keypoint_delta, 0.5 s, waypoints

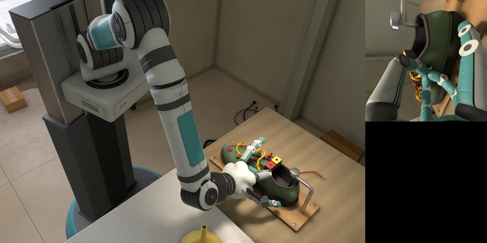R 226 739 563, 74 41 54, -64 67 37, 5, tips 0 -9 133, 90 -29 145, 7 10 134, -6 10 133, -90 -29 144. Base. Camera 825, 0 69 73, 100 0 0

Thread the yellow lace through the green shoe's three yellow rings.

R494501489497504502504497498t500505496i499500500m497495496r502495497l501500501 B500500500
